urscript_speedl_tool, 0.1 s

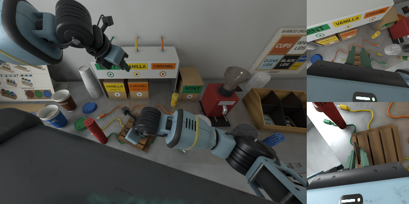R -106 496 236, -45 87 20, 40 0 92, 16. L -114 249 402, 30 82 49, 85 0 -52, 17. Base. Head 17 49. Camera 592, 0 75 66, 100 0 0

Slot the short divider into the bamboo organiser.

speedl(in_tool([0.000, 0.000, 0.000, 0.00, 0.00, 0.00]), a=5) # right
rq_move(233) # right
speedl(in_tool([0.000, 0.000, 0.000, 0.00, 0.00, 0.00]), a=5) # left
rq_move(216) # left
set_base([0.000, 0.000, 0.00])
set_head([0.00, 0.00])
